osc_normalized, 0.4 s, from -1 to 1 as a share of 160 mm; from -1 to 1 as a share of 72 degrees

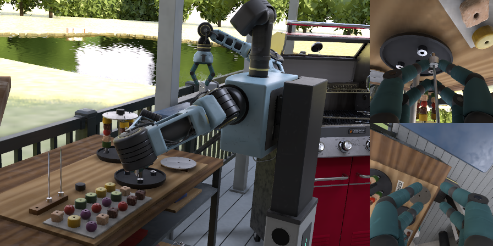R 443 -373 338, -1 0 -100, -88 -48 0, 27, tips 19 -22 131, 19 22 131, -19 22 131, -19 -22 131. L 421 125 99, 43 -34 -84, 62 78 0, 11, tips 19 17 130, 19 -10 130, -19 -6 130, -19 4 130. Base. Camera -467 1403 639, 47 -85 -24, -87 -50 6

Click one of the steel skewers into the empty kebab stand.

[0.001, -0.002, -0.001, 0.000, 0.000, 0.000, 0.51, 0.000, 0.000, 0.000, 0.000, 0.000, 0.000, 0.000, 0.000, 0.000, 0.000, 0.000, 0.000, 0.036, -0.121, -0.057, 0.000, 0.000, 0.000, 1.00, 0.000, 0.000, 0.000, 0.000, 0.000, 0.000, 0.000, 0.000, 0.000, 0.000, 0.000, 0.000, 0.000, 0.000, 0.000]
